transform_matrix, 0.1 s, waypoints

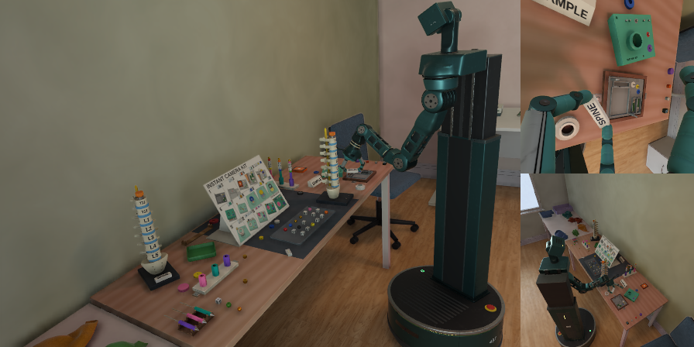R 130 -508 102, -24 -47 -85, -96 -3 29, 112, tips 0 -35 150, 94 54 138, -42 24 154. Base. Camera 1467 1079 841, -42 -84 -33, -87 48 -12
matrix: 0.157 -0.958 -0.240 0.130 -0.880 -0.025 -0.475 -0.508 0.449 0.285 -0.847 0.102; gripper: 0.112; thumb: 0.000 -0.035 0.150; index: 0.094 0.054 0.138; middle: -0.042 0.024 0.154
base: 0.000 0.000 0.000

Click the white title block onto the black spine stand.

matrix: 0.363 -0.902 -0.236 0.134 -0.785 -0.159 -0.599 -0.502 0.503 0.402 -0.765 0.114; gripper: 0.098; thumb: 0.000 -0.021 0.145; index: 0.095 0.054 0.138; middle: -0.022 0.013 0.150
